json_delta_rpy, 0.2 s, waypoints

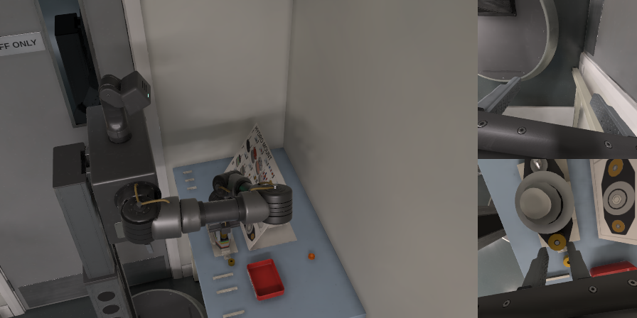R 334 -62 943, 0 8 -100, 100 0 0, 30. L 71 273 588, 9 0 -100, 21 98 2, 110. Camera 113 -1164 2381, 18 71 -68, 97 -26 -1

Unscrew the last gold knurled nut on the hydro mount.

{"right": {"position": {"x": 0.6, "y": 28.6, "z": 0.0}, "rotation": {"roll": 0.0, "pitch": 0.2, "yaw": 0.1}}, "left": {"position": {"x": -0.2, "y": 1.4, "z": -0.6}, "rotation": {"roll": -0.1, "pitch": 0.0, "yaw": 0.0}}}
